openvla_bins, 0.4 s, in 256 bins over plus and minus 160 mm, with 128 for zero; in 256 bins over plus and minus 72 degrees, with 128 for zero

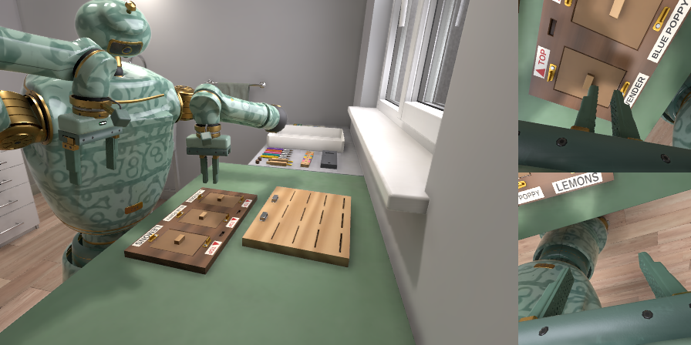R -342 -4 605, -17 91 38, -27 32 -91, 84. L -136 17 813, -1 94 33, -99 -5 11, 18. Base. Camera 377, 2 -94 -34

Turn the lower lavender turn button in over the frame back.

127 128 128 128 128 128 194 107 149 143 129 140 132 41 128 128 128
